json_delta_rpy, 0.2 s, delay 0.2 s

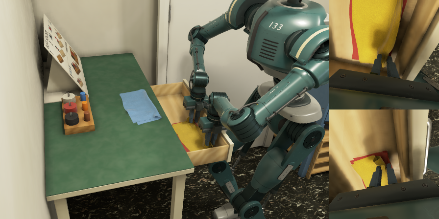R 264 -185 701, 5 0 -100, -100 1 -5, 16. L 258 -14 703, 4 0 -100, -100 0 -4, 16. Base. Camera 798 952 1583, -27 -79 -55, -95 30 4

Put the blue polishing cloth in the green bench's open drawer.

{"right": {"position": {"x": -0.1, "y": 0.1, "z": 8.8}}, "left": {"position": {"x": -0.1, "y": -0.1, "z": 8.8}}}
